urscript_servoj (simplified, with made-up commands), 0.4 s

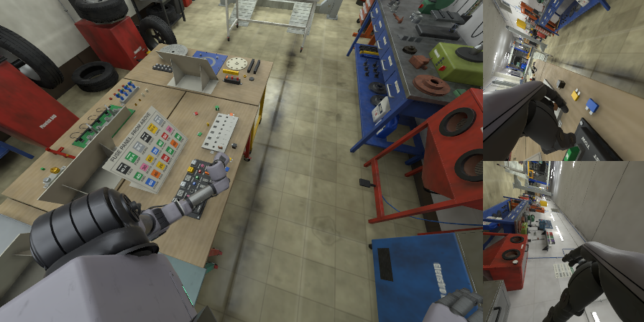R joints -11 51 135 154 46 -163, 509 -376 1270, 72 -62 -30, 67 53 52, 96, tips 15 -12 123, 26 105 124, 5 106 125, -16 106 122, -40 102 103. L joints -11 15 89 -26 -56 27, 380 474 925, -18 43 -89, -94 -34 3, 23, tips 15 -20 124, 23 -73 125, 5 -43 74, -11 -40 66, -27 -38 59. Torso joints 667. Base. Camera 201 51 1763, 31 38 -87, 78 -63 0
right: servoj([-0.1990, 0.8976, 2.3513, 2.6907, 0.8061, -2.8476])
right: rq_move(0)
right: set_thumb([0.015, -0.012, 0.123])
right: set_index([0.026, 0.105, 0.124])
right: set_middle([0.005, 0.106, 0.125])
right: set_ring([-0.016, 0.106, 0.122])
right: set_little([-0.040, 0.102, 0.103])
left: servoj([-0.1876, 0.2610, 1.5586, -0.4525, -0.9792, 0.4636])
left: rq_move(194)
left: set_thumb([0.015, -0.020, 0.124])
left: set_index([0.023, -0.073, 0.125])
left: set_middle([0.005, -0.043, 0.074])
left: set_ring([-0.011, -0.040, 0.066])
left: set_little([-0.027, -0.038, 0.059])
set_torso([0.667])
set_base([0.000, 0.000, 0.0000])

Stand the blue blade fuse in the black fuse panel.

right: servoj([-0.1992, 0.8989, 2.3510, 2.6920, 0.8052, -2.8462])
left: servoj([-0.0111, 0.1037, 1.2088, -0.9860, -1.0322, 0.7984])
left: rq_move(195)
left: set_thumb([0.015, -0.020, 0.125])
left: set_index([0.023, -0.073, 0.126])
left: set_middle([0.005, -0.043, 0.073])
set_base([0.000, 0.000, -0.0001])
